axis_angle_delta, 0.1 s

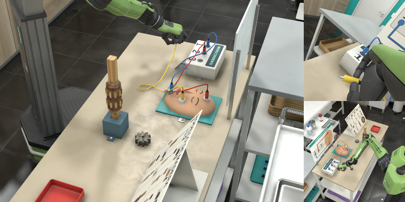R 410 -451 62, 20 -3 -98, 88 -43 20, 1, tips 17 34 106, 19 57 108, 7 44 64, -10 43 56. Base. Camera -427 -1933 1155, 34 69 -64, 90 -43 0

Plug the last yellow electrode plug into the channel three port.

position: 2.5 0.7 1.2; rotation: -0.20 -0.12 0.97 13.4; gripper: 0.1; thumb: 0.1 0.7 -0.3; index: 0.1 -0.6 -0.3; middle: 0.0 0.1 0.0; ring: 0.0 0.0 0.0
base: 0.0 0.0 0.0
